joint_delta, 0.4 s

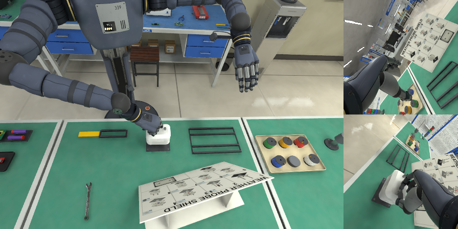R joints 85 27 -108 89 86 -33 0, 552 -6 136, 0 0 -100, 45 90 0, 0, tips 17 35 106, 19 55 108, 6 44 63, -10 41 57, -22 41 52. L joints 108 74 -106 105 77 -34 0, 610 348 346, 42 10 -90, -77 56 -30, 92, tips 15 6 124, 21 -101 125, 4 -100 126, -12 -101 122, -27 -97 106. Torso joints 769. Camera 900 -137 763, -50 32 -80, 45 89 8

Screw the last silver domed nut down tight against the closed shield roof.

R508497487561244449899501t502515492i502485490m500500500r500500500l500500499 L501500501500501498499499t500500500i500500500m500500500r500500500l499497499 T499
